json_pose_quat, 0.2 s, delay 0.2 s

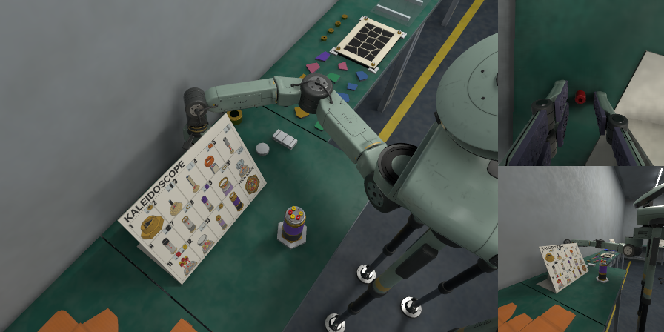R 808 146 23, -4 17 -98, -97 -26 0, 28. Base. Camera 232 575 1088, 34 -40 -85, -80 -60 -3
{"arm": {"position": [0.808, 0.146, 0.023], "rotation": [0.054, -0.790, 0.606, 0.070], "gripper": 0.028}, "base": [0.000, 0.000, 0.000]}

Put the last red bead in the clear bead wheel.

{"arm": {"position": [0.808, 0.145, 0.023], "rotation": [0.056, -0.790, 0.606, 0.074], "gripper": 0.008}}
